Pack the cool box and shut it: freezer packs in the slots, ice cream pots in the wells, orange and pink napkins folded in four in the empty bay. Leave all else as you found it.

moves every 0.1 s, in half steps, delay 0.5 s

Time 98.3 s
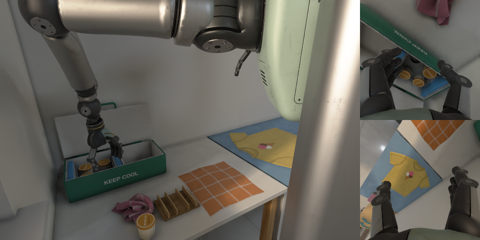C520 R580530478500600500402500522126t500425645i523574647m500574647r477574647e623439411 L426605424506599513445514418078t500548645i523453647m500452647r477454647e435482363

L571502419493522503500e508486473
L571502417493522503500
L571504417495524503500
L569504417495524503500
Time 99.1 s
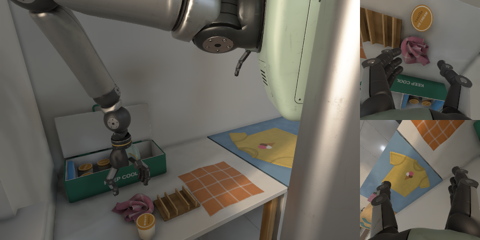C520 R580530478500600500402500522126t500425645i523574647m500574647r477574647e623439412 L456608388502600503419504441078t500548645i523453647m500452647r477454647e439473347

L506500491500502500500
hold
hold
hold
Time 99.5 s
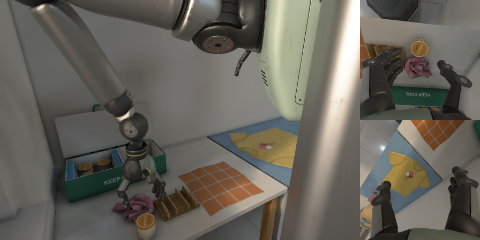C520 R580530478500600500402500522126t500425645i523574647m500574647r477574647e623439411 L468609374500600500412500453078t500548645i523453647m500452647r477454647e440471345

L498518502
L497538505
L494556511e477544569
L492566510e477548599
L494560507e485546601
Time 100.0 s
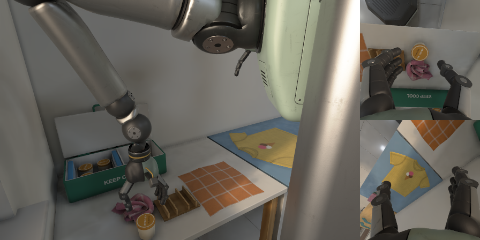C520 R580530478500600500402500522126t500425645i523574647m500574647r477574647e623439411 L470609372500600500411500454078t500548645i523453647m500452647r477454647e440471345

L500546502t500498500i500502500r500501500e492536584
L500538498t500494500i500505500m500504500r500504500e499536573
L501534496t500491500i500509500m500508500r500508500e503534564
L503520497t500490500i500511500m500511500r500510500
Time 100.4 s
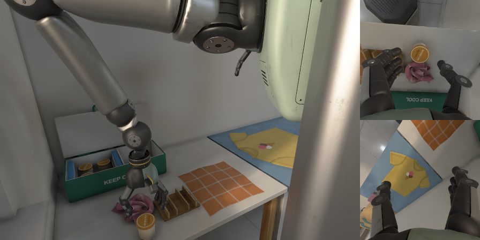C520 R580530478500600500402500522126t500425645i523574647m500574647r477574647e623439411 L469617374500600500411500454078t500548645i523453647m500452647r477454647e437477353

Lt500490500i500512500m500511500r500511500
Lt500491500i500505500m500511500r500506500
Lt500500499i500505500m500501500r500505500
Lt500498499i500501500m500501499r500501499
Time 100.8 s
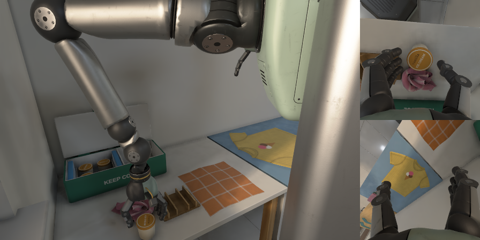C520 R580530478500600500402500522126t500425645i523574647m500574647r477574647e623439412 L468628375500600500411500454076t500547645i523455647m500453647r477454647e435486372

Lt500495499i500502500m500504499r500502499
L500496498t500490499i500503499m500506499r500503499
L502474498t500490498i500504499m500507499r500504499e501478484
L503448497t500490498i500504499m500509499r500504499e501452467
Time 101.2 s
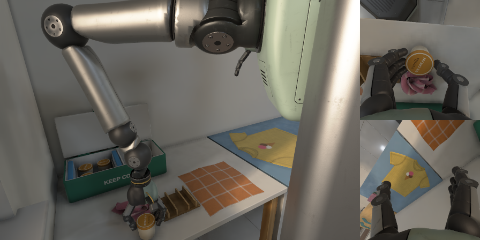C520 R580530478500600500402500522126t500425645i523574647m500574647r477574647e623439411 L468631375500600500411500454057t500537645i523467647m500463647r477466647e435489377

L501420496i500504500r500504500
L502400500m500510499
L497392505
L486398517500502500500
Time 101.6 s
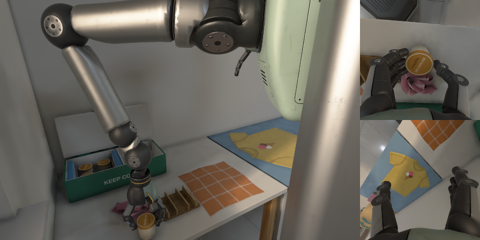C520 R580530478500600500402500522126t500425645i523574647m500574647r477574647e623439411 L468631375500600500411500454056t500536645i523469647m500462647r477468646e435489377

L465426541499510496500e525434458
L445454564500518490500
L433482576501520488500
L430500579501520488500
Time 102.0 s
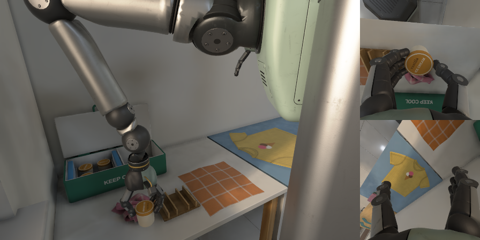C520 R580530478500600500402500522126t500425645i523574647m500574647r477574647e623439411 L468615375500600500411500454055t500535645i523470646m500462647r477469646e436473364

L429506581501522488500
L432506580500522490500
L432504580500520490500
L432504580500520490500
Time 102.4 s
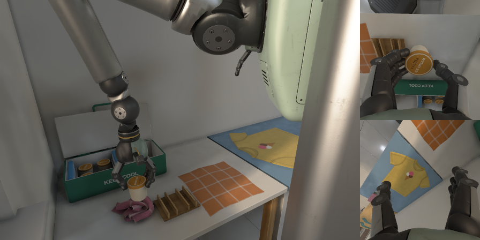C520 R581530478500600500402500522126t500425645i523574647m500574647r477574647e623439411 L461598384504600500408503461055t500536645i523470646m500463647r477469646e442458355

L431506581500522492500
L432506580500522492500
L429506581500522490500
L430504579500520490500
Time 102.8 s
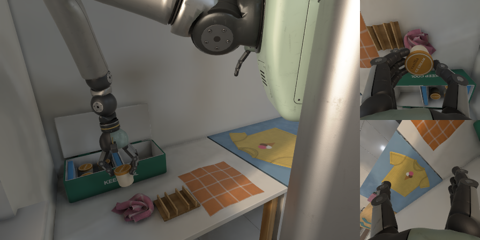C520 R580530478500600500402500522126t500425645i523574647m500574647r477574647e623439411 L445599402513599498403512477055t500536645i523470646m500463647r477469646e439462363

L446504560501514494500
L463502541501510496500
L468498534500510498500
L471498533500510498500
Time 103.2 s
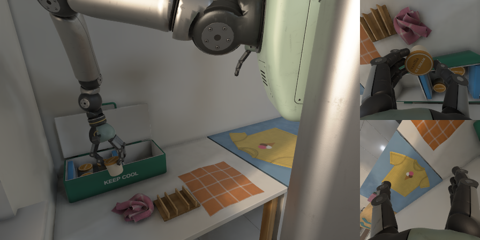C520 R580530478500600500402500522126t500425645i523574647m500574647r477574647e623439411 L430600420520598495402520493055t500536645i523470646m500463647r477469646e437472376

L477502524498508498500
L487502514498504498500e530564562
L496498509500504498500e528540553
L502502500498502498500e531532554
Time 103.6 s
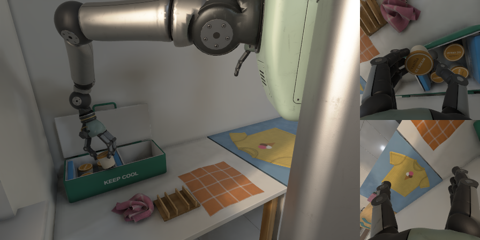C520 R580530478500600500402500522126t500425645i523574647m500574647r477574647e623439411 L418602434526596493404527504055t500536645i523470646m500463647r477469646e437487389

L506510493499500496500e535532559
L494496507502502500500
L489482514501504504500
hold
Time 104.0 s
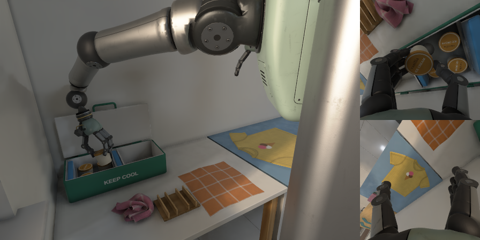C520 R580530478500600500402500522126t500425645i523574647m500574647r477574647e623439411 L412603441528595491405529509055t500536645i523470646m500463647r477469646e442502401

L503494497
hold
hold
hold
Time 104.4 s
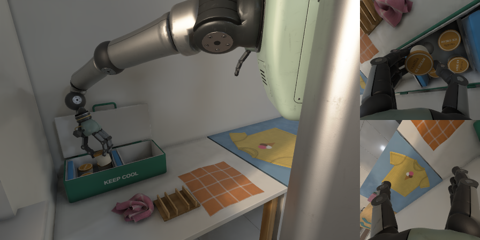C520 R580530478500600500402500522126t500425645i523574647m500574647r477574647e624438411 L411604442530595491406531511055t500536645i523470646m500463647r477469646e448508412

hold
hold
hold
L508518491
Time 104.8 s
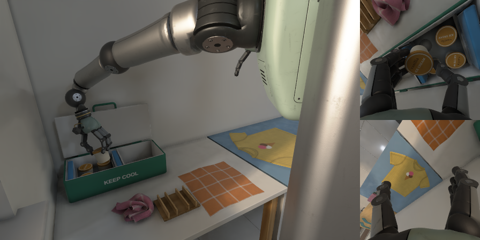C520 R580530478500600500402500522126t500425645i523574647m500574647r477574647e623438411 L410602444529595490405530512055t500536645i523470646m500463647r477469646e450508414

L511542488502500498500e500520492
L513554488e497520487
L508554490e507528497
L507554495e520542510
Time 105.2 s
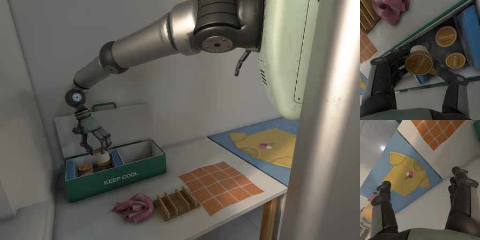C520 R580530478500600500402500522126t500425645i523574647m500574647r477574647e623438411 L410602444529595490405530512055t500536645i523470646m500463647r477469646e450508414

L505550497e526548514
L505538497502500502500e518536510
L505524495503500505500e510522500
L503516495503500507500e505514497
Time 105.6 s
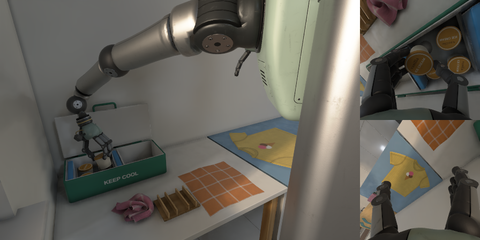C520 R580530478500600500402500522126t500425645i523574647m500574647r477574647e623439411 L411610443530595491406531512055t500536645i523470646m500463647r477469646e449511413

L506516493503500507500e499508494
L508518490503500507500e486496481
L508512491502500509500e477486473
L505500497502500509500e482488478
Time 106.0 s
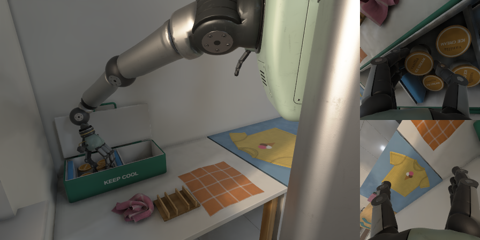C520 R580530478500600500402500522126t500425645i523574647m500574647r477574647e623439411 L411622443530595491406531512055t500536645i523470646m500463647r477469646e453519414

L504494499
hold
hold
hold
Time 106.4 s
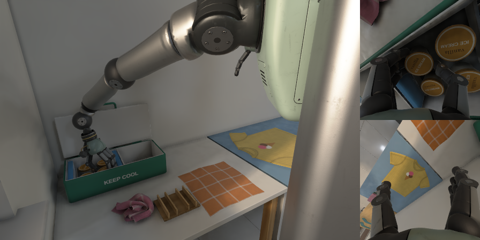C520 R580530478500600500402500522126t500425645i523574647m500574647r477574647e623439411 L411627442525596492404526513054t500536645i523470646m500463647r477470646e452519411

hold
hold
hold
L506496493
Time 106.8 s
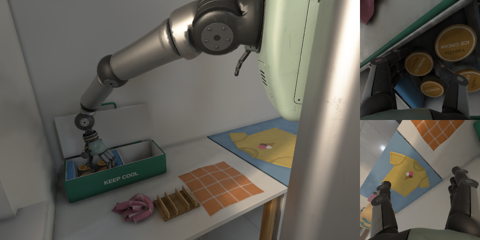C520 R580530478500600500402500522126t500425645i523574647m500574647r477574647e623439411 L411627442521597493403522513054t500535645i523470647m500463647r477470646e449517408

L508496493
L508496493
L508496493
hold
hold
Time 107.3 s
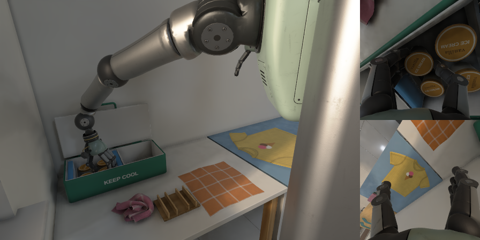C520 R580530478500600500402500522126t500425645i523574647m500574647r477574647e623439411 L411627442522597493403522513054t500535645i523470647m500463647r477470646e449517408

L505494495t500495499i500502499m500505499
L503494495t500499500i500501500m500501500r500501500
L503494497t500501500i500499500m500499500r500499500
L503494497
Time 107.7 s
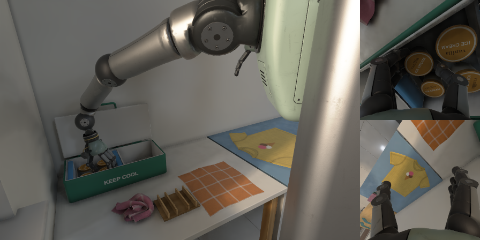C520 R580530478500600500402500522126t500425645i523574647m500574647r477574647e623439411 L412627442521597493403522513054t500535645i523470647m500463647r477470646e448516407

L501494496t500501500i500498500m500499500r500498500
L501494494i500498500m500499500r500498500
L501486496t500504500i500495500m500495500r500494500
L499474496t500505500i500492500r500490500
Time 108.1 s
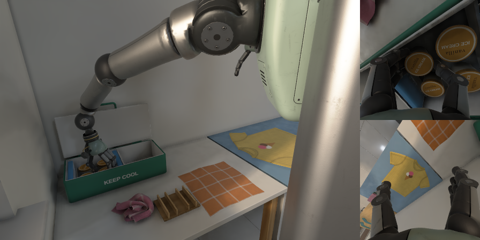C520 R580530478500600500402500522126t500425645i523574647m500574647r477574647e623439411 L411627442521597493403522513055t500536645i523470646m500463647r477471646e448516407

L497446497t500504500m500497500r500489500
L497424497t500501500r500493500
L497420495500496502500m500501500r500499500
L503430495501492504500
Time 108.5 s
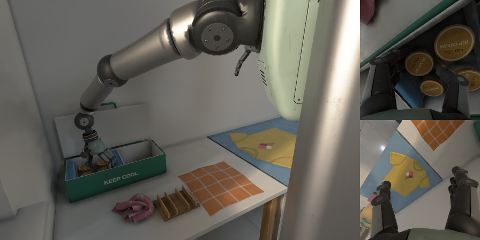C520 R580530478500600500402500522126t500425645i523574647m500574647r477574647e623439411 L411627442522597493403522513058t500538645i523469647m500462647r477469646e449517408

L508440493502482511500m500502500r500502500
L511446494503474517500m500503500
L515450495504470519500
L519452496504470517500
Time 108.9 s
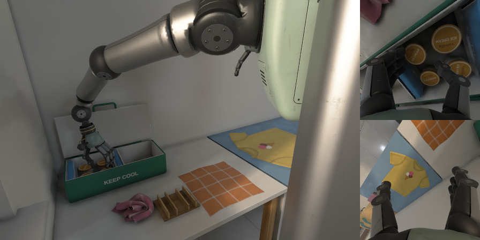C520 R580530478500600500402500522126t500425645i523574647m500574647r477574647e623439411 L409616443521597493403522513066t500541645i523462647m500458647r477459647e445509404

L517456496504474517500
L513462495503478515500
L509478496501486506500
hold
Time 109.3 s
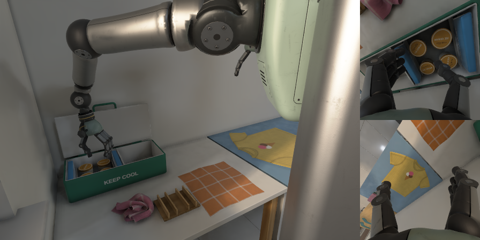C520 R580530478500600500402500522126t500425645i523574647m500574647r477574647e623439411 L409603443514599496401514501064t500541645i523461646m500459647r477460647e438492392

L502498498500500500500
hold
hold
hold
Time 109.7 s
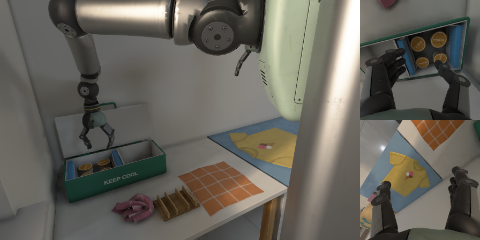C520 R580530478500600500402500522126t500425645i523574647m500574647r477574647e623439411 L412594442501600500402501481062t500541645i523461646m500461647r477461647e436480384

hold
L501498496
L498500498
L498500500
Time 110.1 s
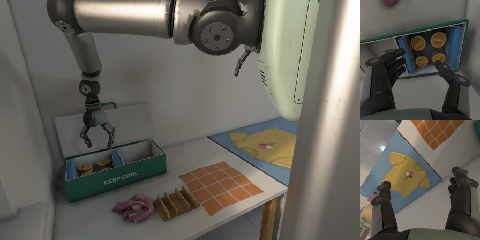C520 R580530478500600500402500522126t500425645i523574647m500574647r477574647e623439411 L413593443500600500402500479062t500541645i523461646m500461647r477461647e436480383

hold
hold
hold
Lt500501501i500496501m500498500r500497501
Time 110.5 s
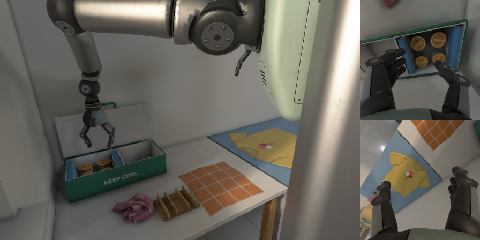C520 R580530478500600500402500522126t500425645i523574647m500574647r477574647e623439411 L412593442500600500402500479062t500541645i523461646m500461647r477461647e436480383

Lt500510503i500485501m500490502r500486501
Lt500522503i500460496m500478502r500460496
Lt500528501i500449488m500471500r500449488
Lt500525498i500458486m500475497r500458486
Lt500515497i500478489m500485497r500474486
Lt500510497i500488491r500486490
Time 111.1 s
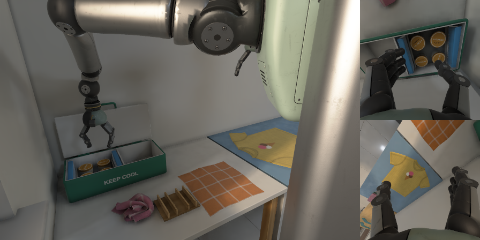C520 R580530478500600500402500522126t500425645i523574647m500574647r477574647e623439411 L412593443500600500402500479064t500542645i523459647m500460647r477459647e436480384

Lt500505499i500492493
Lt500503499i500494495
Ri500502499r500502499
Ri500510496r500510496
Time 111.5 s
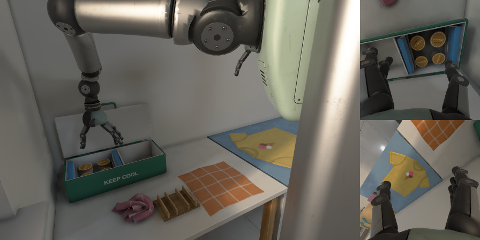C520 R580530478500600500402500522126t500425645i523574647m500574647r477574647e623439411 L412593443500600500402500479121t500569647i523407637m500430647r477407637e436480384

Ri500517491r500517491
Ri500515492r500515492
Ri500516490r500516490
Ri500515489r500515489
hold
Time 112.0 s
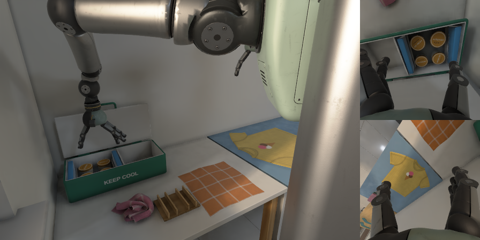C520 R580530478500600500402500522126t500425645i523574647m500574647r477574647e623439411 L412593443500600500402500479126t500575645i523397629m500426646r477398630e436480384

hold
Ri500504496r500504496
R504510491500494500500t500504500i500503497m500497500r500503497 L515500497500504500500t500496500m500504500
R510530484500480500500t500507500m500493500e512512511 L540502496500514500500t500493500m500507500
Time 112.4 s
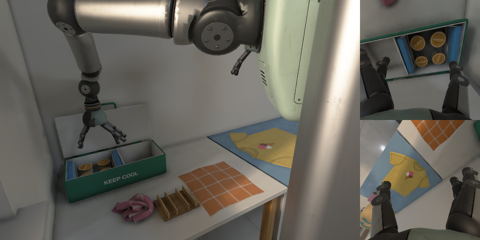C520 R580530478500600500402500522126t500424645i523592638m500574647r477592638e623439411 L412593443500600500402500479126t500575645i523397629m500426646r477398630e436480384

R516552475500464500500t500510500m500490500e528524520 L568506496500526500500t500490500m500510500
R522574464500452500500t500510500m500490500e536530524 L593508497500534500500t500490500m500510500
R523588458500442502500t500509500m500490500e540534525 L609510499500540500500t500491500m500511500
R521590458500440502500t500508500m500490500e530532523 L611512497500542500500t500492500m500511500
R520590455500440500500t500506499m500489499e524536522 L609512497500542498500t500494500m500511500
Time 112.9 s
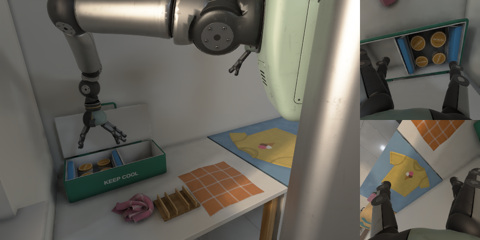C520 R580531478500600500402500520126t500425645i523600632m500573647r477600632e624439411 L413594443500600500402501480126t500575645i523397629m500427647r477398630e436480384

R518588455500440500500t500506499m500489499e520542523 L607512496500542498500t500494499m500511500
R517588457500440500500t500506500m500489500e522548523 L607514496500542500500t500494499m500511500
R521590458500440500500t500508500m500489500e521554525 L609512497500542500500t500493499m500512500
R524592456500440500500t500508500m500489500e521560525 L611512499500542498500t500492500m500512500
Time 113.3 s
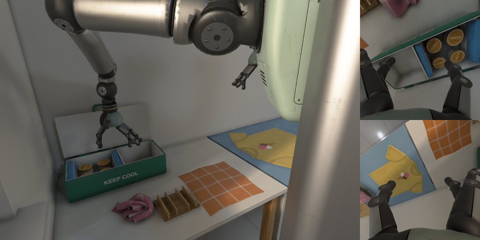C520 R584547471500600500401500485106t500437646i523599632m500560647r477599632e632444416 L432596443500600500400500504105t500563645i523397629m500440647r477398630e436478382

R524592456500440500500t500509500m500489500e522564523 L613512498500542498500t500491500m500512500
R521590458500440500500t500509499m500488500e520568521 L611512497500542500500t500490500m500512500
R519590457500438502500t500509499m500488500e517572518 L609512497500542500500t500490500m500512500
R519588457500440502500t500509500m500488500e519574514 L609512499500540500500t500491500m500511500
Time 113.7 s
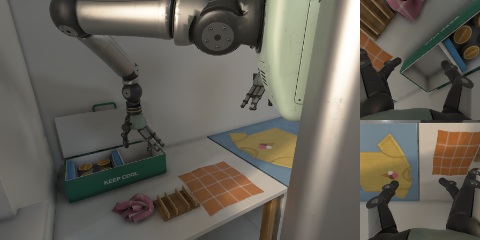C520 R588567462500600500418500443086t500444645i523599632m500547646r477599632e638453421 L456599442500600500407500536085t500556645i523397629m500453647r477398629e437482386

R519588457502442500500t500509500m500495500e524584511 L611512497500542500500t500491500m500505500
R518574465502450500500t500510500m500495500e521576507 L609512497500542500500t500490500m500504500
R514554472500462500500t500511500e512552503 L611512497500542500500t500489500e551568568
R510530484500478500500t500512500e506530501 L611512497500542500500t500488500e563554579
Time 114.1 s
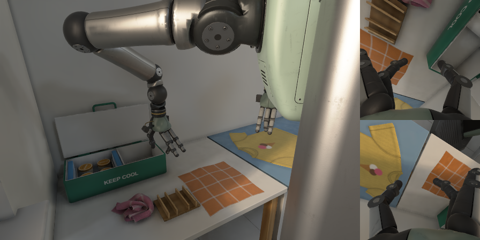C520 R593587454500600499452500412064t500452645i523599632m500534646r477599632e643466426 L480602442500600500423500564062t500547645i523397629m500467647r477398629e438492394

Rt500505500 L611512497500542500500t500499499m500503499e572538585
R501500496t500506499i500502498m500488497r500502498 L609512497500540500500t500496499i500502502m500508498r500501501e580526587
Rt500501500i500503497m500499500r500503497 L607512498500540500500t500497500i500501500m500499500r500500499e586512586
Rt500504500 L591510497500534500500t500496500m500498500e580500574
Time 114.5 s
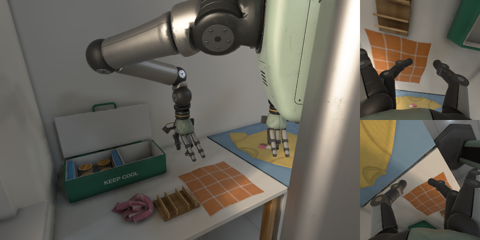C520 R596606445500600500493500400044t500462645i523599632m500525646r477599632e649483428 L503605442500600500447500585043t500537645i523397629m500476647r477398629e445509406

Rt500504500m500499500 L566506498500526500500t500496500i500499499m500496501r500499499e562492554
Rt500511497i500501499m500485495r500501499 L540504496500516500500t500499500i500497498m500502500e538492533
Rt500501500i500504496m500502500r500504496 L515500497t500496499i500498498m500508498r500499499
Rt500500501i500503498r500503498 Lt500498500i500498498m500499500r500497497
